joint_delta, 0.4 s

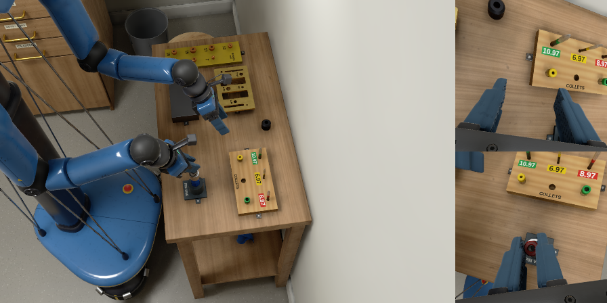R joints -13 -5 118 13 -85 156, 473 -71 167, 40 33 -85, 63 -77 0, 17. L joints -14 1 106 1 -78 -149, 536 103 135, 47 -13 -87, 23 -94 26, 60. Torso joints 788. Base. Camera 693 -716 1398, -9 49 -87, 99 14 -2

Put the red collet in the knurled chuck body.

R500493482501524494483 B500500500
